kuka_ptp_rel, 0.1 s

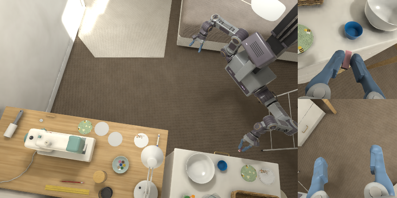R joints 170 -13 -75 113 -80 -47 164, 289 -351 287, 45 18 -87, 29 -96 -5, 72. L joints 148 75 65 114 83 20 143, 429 424 226, 75 30 -59, 38 -93 0, 10. Torso joints 394. Base. Camera 1079 242 1570, -20 -29 -93, -87 50 3

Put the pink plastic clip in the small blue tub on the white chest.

L: PTP_REL {A1 -1.74, A2 -1.74, A3 -0.83, A4 -3.39, A5 -2.37, A6 -0.52, A7 -1.58}
L: GRIP(7.2)
